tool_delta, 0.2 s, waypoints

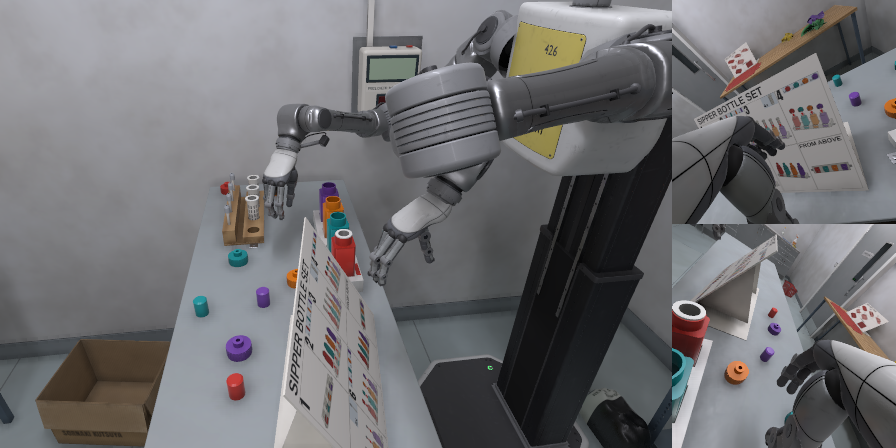R -133 541 991, -1 100 -1, -37 -2 -93, 51, tips 13 17 134, 26 85 135, 7 85 136, -11 43 71. L 130 489 675, 0 100 0, 89 0 46, 104, tips 9 10 133, 25 -112 135, 6 -113 135, -11 -113 131. Base. Camera 696, 0 51 86, 100 -1 0

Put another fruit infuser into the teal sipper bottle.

R448473506501499500500t500500500i500500500m500500500r500500500 L500500500t500500500m500500500r500500500 B500500500
